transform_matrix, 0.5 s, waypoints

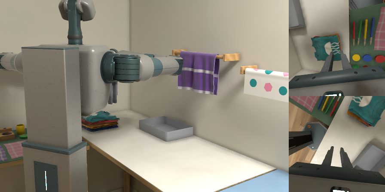R 421 25 236, -1 0 -100, 98 -19 -1, 28. L 516 303 190, 25 -14 -96, -83 47 -29, 28. Base. Camera -1135 -836 631, 90 39 -20, 40 -92 1
right matrix: 0.191 0.982 -0.011 0.421 0.982 -0.191 -0.004 0.025 -0.006 -0.010 -1.000 0.236; gripper: 0.028
left matrix: -0.493 -0.834 0.248 0.516 -0.870 0.472 -0.141 0.303 0.001 -0.285 -0.958 0.190; gripper: 0.028
base: 0.000 0.000 0.000

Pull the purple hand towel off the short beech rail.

right matrix: 0.191 0.982 -0.011 0.420 0.982 -0.191 -0.003 0.025 -0.005 -0.010 -1.000 0.236
left matrix: -0.494 -0.865 0.085 0.527 -0.870 0.492 -0.045 0.261 -0.003 -0.096 -0.995 0.252
